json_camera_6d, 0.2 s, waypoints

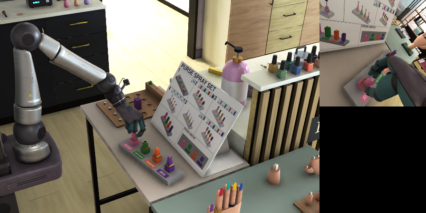R -105 104 1674, -1 86 51, 88 25 -40, 27, tips 15 26 125, 24 68 125, 6 68 125, -10 40 65, -22 39 59. Base. Camera 1033, 1 -86 -51
{"arm": {"position": [-0.105, 0.104, 1.674], "rotation": [0.473, -0.444, 0.761, 0.881, 0.253, -0.400], "gripper": 0.027, "thumb": [0.015, 0.026, 0.125], "index": [0.024, 0.068, 0.125], "middle": [0.006, 0.068, 0.125], "ring": [-0.010, 0.040, 0.065], "little": [-0.022, 0.039, 0.059]}, "base": [0.000, 0.000, 0.000]}

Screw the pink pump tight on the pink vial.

{"arm": {"position": [-0.105, 0.104, 1.673], "rotation": [0.118, -0.511, 0.852, 0.993, 0.069, -0.097], "gripper": 0.028, "thumb": [0.015, 0.026, 0.125], "index": [0.024, 0.068, 0.125], "middle": [0.006, 0.068, 0.125], "ring": [-0.010, 0.040, 0.066], "little": [-0.021, 0.040, 0.059]}, "base": [0.000, 0.000, 0.000]}
